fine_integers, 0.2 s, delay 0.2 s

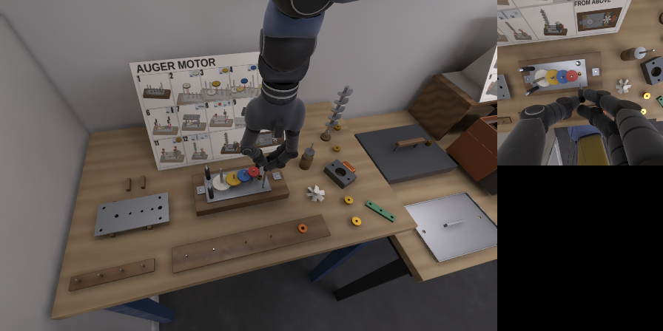R 807 -160 171, 0 0 -100, -36 -93 0, 0, tips 0 -11 177, 15 14 178, -15 5 176. Base. Camera 530 34 588, 53 -28 -80, -42 -91 4
80651,-16021,17087,-30856,5742,18,0,0,-1144,17653,1517,1434,17805,-1517,522,17593,0,0,0

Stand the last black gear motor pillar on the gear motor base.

80695,-15704,11851,-30867,5744,15,0,0,-660,17479,1517,502,17438,-1517,499,17589,-1,1,-3
